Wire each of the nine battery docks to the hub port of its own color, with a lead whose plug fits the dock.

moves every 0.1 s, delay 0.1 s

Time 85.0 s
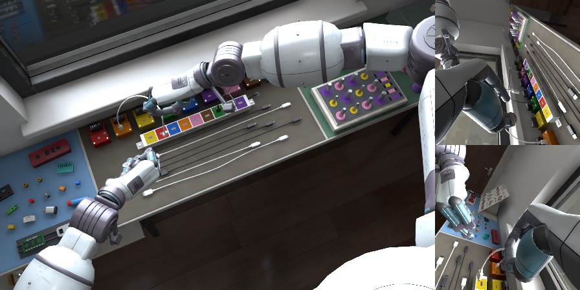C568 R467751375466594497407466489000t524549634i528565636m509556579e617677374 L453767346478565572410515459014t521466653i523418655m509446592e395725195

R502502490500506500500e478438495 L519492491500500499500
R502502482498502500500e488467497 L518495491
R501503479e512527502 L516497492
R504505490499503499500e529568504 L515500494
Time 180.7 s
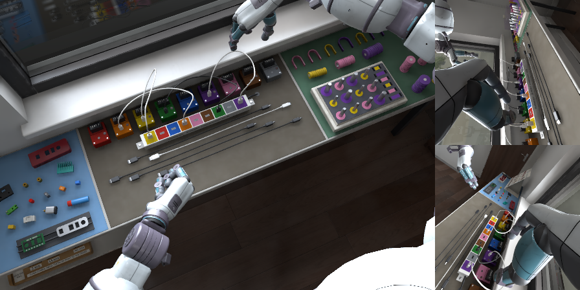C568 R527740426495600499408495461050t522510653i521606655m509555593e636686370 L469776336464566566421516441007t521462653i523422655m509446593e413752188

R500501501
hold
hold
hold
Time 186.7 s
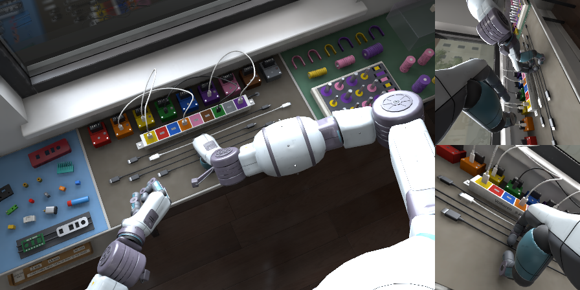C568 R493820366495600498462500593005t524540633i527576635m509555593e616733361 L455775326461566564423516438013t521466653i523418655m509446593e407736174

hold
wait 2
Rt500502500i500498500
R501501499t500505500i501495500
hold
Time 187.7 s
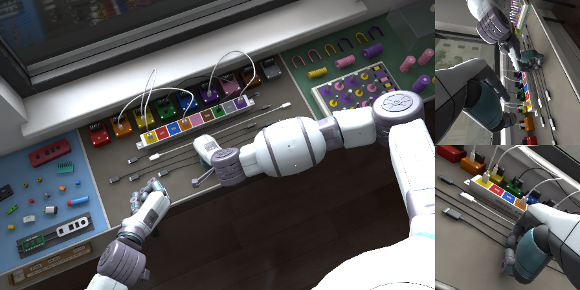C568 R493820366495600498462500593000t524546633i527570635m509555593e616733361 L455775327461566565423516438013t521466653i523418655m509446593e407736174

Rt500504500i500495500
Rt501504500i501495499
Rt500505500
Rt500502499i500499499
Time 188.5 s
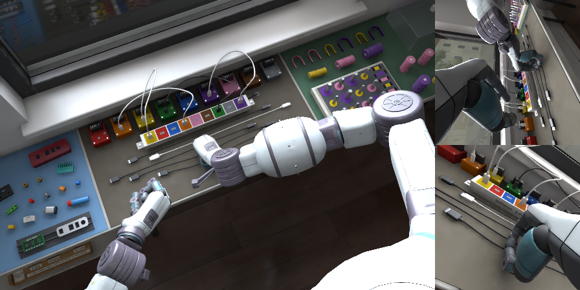C568 R493819365495600498462500592000t524549634i528565636m509554591e616733361 L455775327461566565423516438013t521466653i523418655m509446593e407736174

R517474504500495500500m500500496
R527470508500488500500m500500496
R535467512500484500500m500500496
R538466513500481500500m500500496e551458502
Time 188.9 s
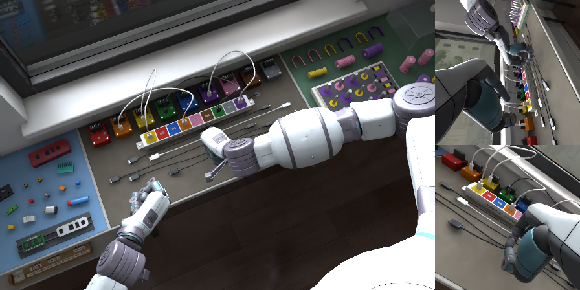C568 R502808368496600498452499588000t524549634i528565636m509554586e626726362 L454775327461566565423516438013t521466653i523418655m509446593e407736174

R538466514500480500500m500500496e550455499 L506500503500501500500
R538466514500480499500m500500496e549456494 L516501508500503500500
R538467514500481499500e547457490 L530501514500505500500
R538467515500481500500m500501498e545457488 L541502519500507500500
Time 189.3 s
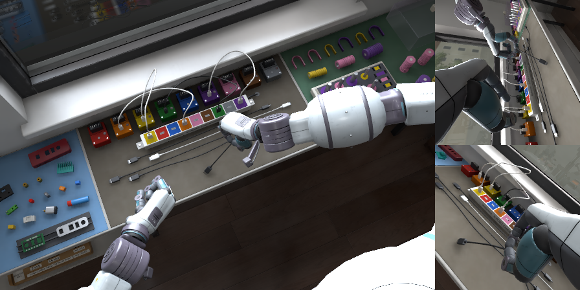C568 R518793374497600499429499570000t524549634i528565636m509554581e648709362 L459775329463566566421516440013t521466653i523418655m509446593e407738176

R539467514500480500500e542458486 L548502522499508500500
R539466515500480500500m500501499e539459484 L550502523499508500500
R538465515499481500500m500501499 L550501523500508500500
R538466515499481499500 L549502523500509500500
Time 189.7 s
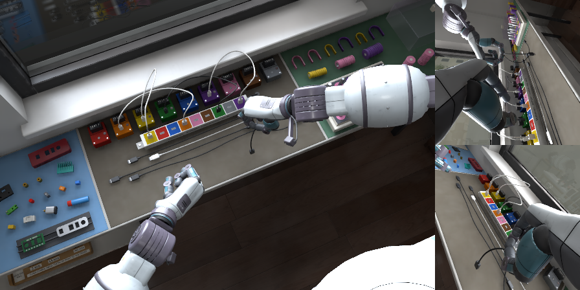C568 R535779380498600499412498547000t524549634i528565636m509555579e666691356 L480776338470566569415515449013t521466653i523418655m509446593e412752192

R538467515500481499500 L549501523500509500500
R537467515500481500500 L548501522500509499500
R537468514499481500500 L548502522500508499500
R538467514500481499500 L549501523500509500500
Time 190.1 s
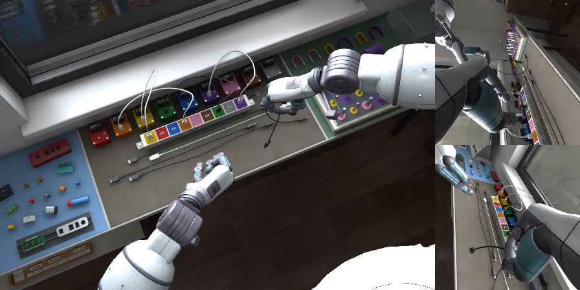C568 R551765385499600500402499521000t524549634i528565636m509556579e679680347 L501777348479566573409515460013t521466653i523418655m509446593e420763210

R538466515500481499500 L549502523499509500500
R538466515500481499500 L549502523500509499500e524515544
R536464514499481499500e509492491 L549502523500508499500e527514542
R532460512499481499500e505490495 L549501524500508500500e527511543
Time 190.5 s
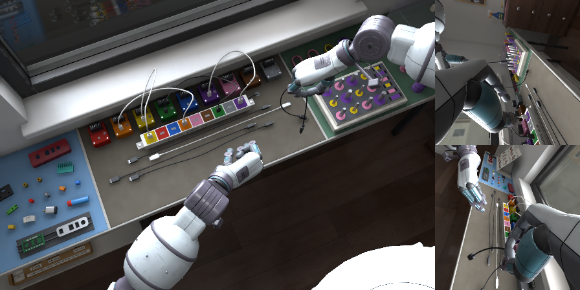C568 R567751391499600500400499493000t524549634i528565636m509556579e687678339 L523778358489566575405516472013t521466653i523418655m509446593e429771229

R526455511500483499500e502490497 L549499525500508500500
R519456508500486499500e499491501 L549501524499507499500
R512453505500489499500e497489503 L548499526500505499500
R506453503499491499500e495490505 L548499527500504500500
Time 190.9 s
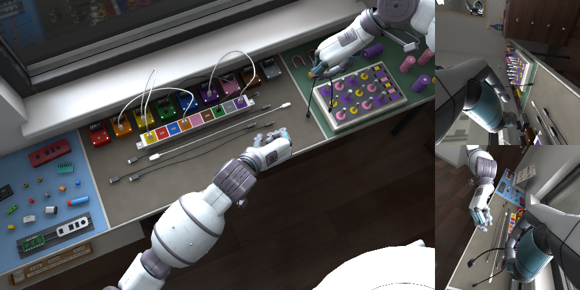C568 R577732395499600501404499471000t524549634i528565636m509556579e689674337 L544778369497566575403516482013t521466653i523418655m509446593e442775248

R502455502499493499500e493488506 L547495528500503500500
R501465501499495499500 L545496527500503500500
R500477500500496499500 L540498524
L531497519
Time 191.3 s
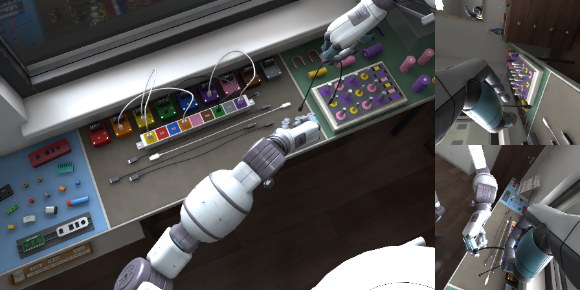C568 R578715395500600500407500462000t524549634i528565636m509556579e687670339 L564777381500566575402515486013t521466653i523418655m509446593e457776265

L520498512
L508499505
R499499500 L501500501
hold
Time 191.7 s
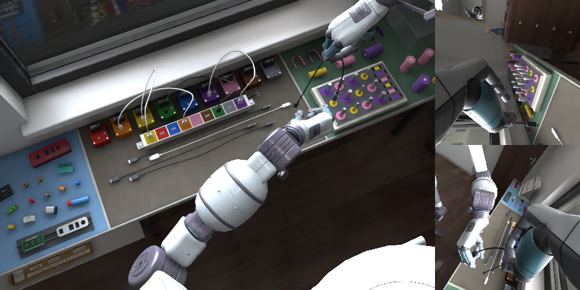C568 R578714395500600501408500461000t524549634i528565636m509556579e687669339 L572776385500566575402515486013t521466653i523418655m509446593e466776272

L499500500
hold
hold
L500500501
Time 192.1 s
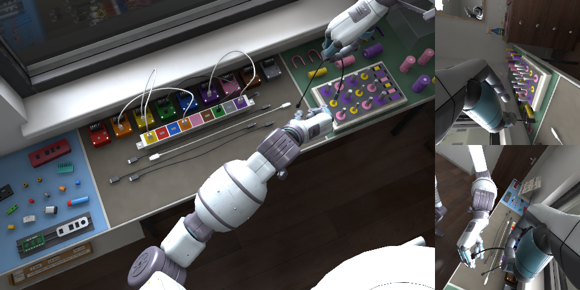C568 R578714395500600501408501461000t524549634i528565636m509556579e686669339 L572776385500566575402515486013t521466653i523418655m509446593e466776272

hold
hold
hold
hold
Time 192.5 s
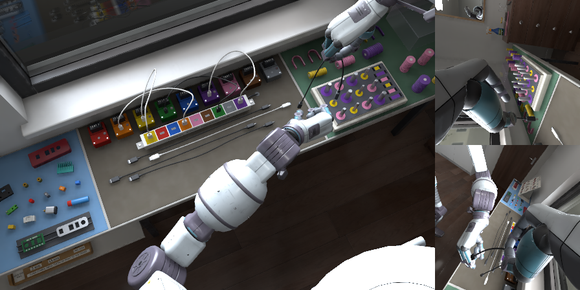C568 R578714395500600501408501461000t524549634i528565636m509556579e686669340 L572776386500566575402515486013t521466653i523418655m509446593e466776272

hold
hold
hold
hold
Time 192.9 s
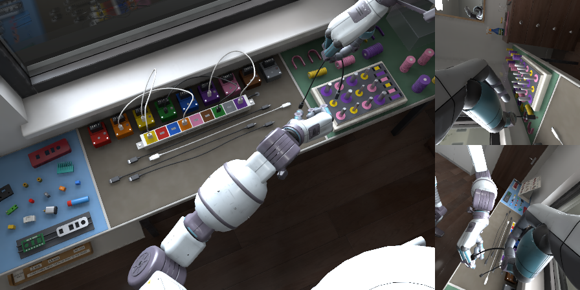C568 R578714395500600501408501461000t524549634i528565636m509556579e686669339 L572776386500566575402515486013t521466653i523418655m509446593e466776272

hold
hold
hold
hold
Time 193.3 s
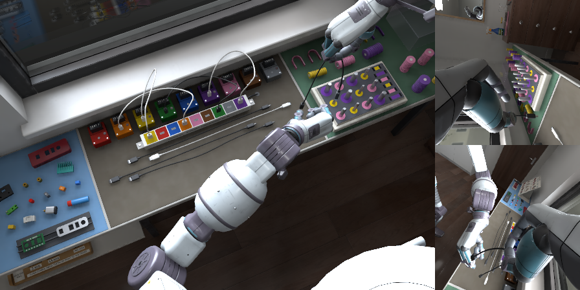C568 R578714395500600501408501461000t524549634i528565636m509556579e686669339 L572776386500566575402515486013t521466653i523418655m509446593e466776272

hold
hold
hold
hold
hold
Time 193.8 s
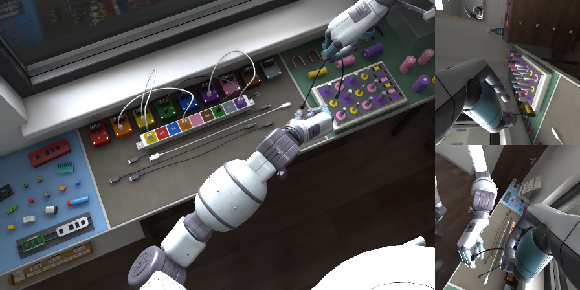C568 R578714395500600501408501461000t524549634i528565636m509556579e686669339 L572776386500566575402515486013t521466653i523418655m509446593e466776272

hold
hold
L500506506500501500500
L501512512500502501500
L501518518499503501500
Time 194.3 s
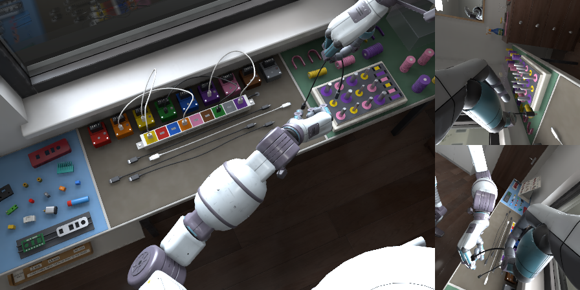C568 R578714395500600501408501461000t524549634i528565636m509556579e686669340 L572778387500566575402515487013t521466653i523418655m509446593e466776273

L502521520499503501500
L501519518500503501500
L501513512500502501500
L501506506
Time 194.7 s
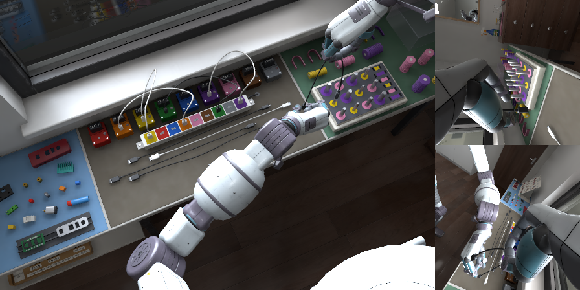C568 R578714395500600501408501461000t524549634i528565636m509556579e686669340 L572786395502566575401513491013t521466653i523418655m509446593e465773278

hold
L500500500
hold
R500500500 L500501501t500497500i500502500
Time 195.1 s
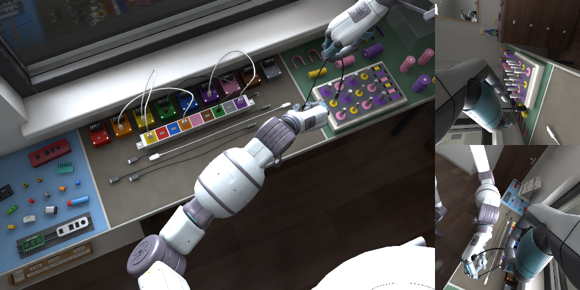C568 R578714395500600501408501461000t524549634i528565636m509556579e686669339 L573787396502566575401513492013t521466653i523418655m509446593e466772279

L502503504t500494500i500505500
L504506508t500494500i500505500
L504506510499500501500t500495500i501506500
L502505509t500495500i501506500
